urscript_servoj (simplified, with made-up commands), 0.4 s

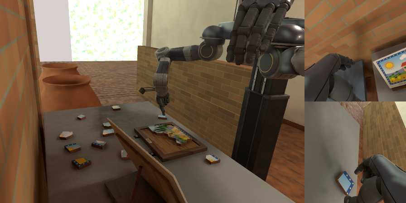R joints 54 76 -116 111 71 -111 160, 286 -292 49, -27 6 -96, -20 -98 -1, 36, tips 15 12 124, 15 82 125, 6 44 74, -10 40 66, -22 39 59. L joints 81 103 -43 98 81 -109 44, 401 410 444, 0 0 -100, -87 -50 0, 96, tips 15 12 123, 21 -106 124, 4 -106 125, -13 -107 122, -28 -104 102. Torso joints 582. Base. Camera 696 745 475, -30 -90 -32, -95 30 6
right: servoj([0.9422, 1.3316, -2.0192, 1.9376, 1.2335, -1.9393, 2.7921])
right: rq_move(160)
right: set_thumb([0.015, 0.012, 0.124])
right: set_index([0.015, 0.082, 0.125])
right: set_middle([0.006, 0.044, 0.074])
right: set_ring([-0.010, 0.040, 0.066])
right: set_little([-0.022, 0.039, 0.059])
left: servoj([1.4185, 1.7957, -0.7471, 1.7137, 1.4178, -1.9102, 0.7724])
left: rq_move(0)
left: set_thumb([0.015, 0.012, 0.123])
left: set_index([0.021, -0.106, 0.124])
left: set_middle([0.004, -0.106, 0.125])
left: set_ring([-0.013, -0.107, 0.122])
left: set_little([-0.028, -0.104, 0.102])
set_torso([0.582])
set_base([0.000, 0.000, 0.0000])

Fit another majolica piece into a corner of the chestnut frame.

right: servoj([0.9509, 1.3684, -2.0442, 1.8895, 1.3230, -1.8974, 2.8148])
right: set_ring([-0.010, 0.040, 0.065])
right: set_little([-0.021, 0.039, 0.058])
left: servoj([1.4181, 1.7947, -0.7483, 1.7146, 1.4171, -1.9095, 0.7728])
set_base([0.000, 0.000, -0.0001])
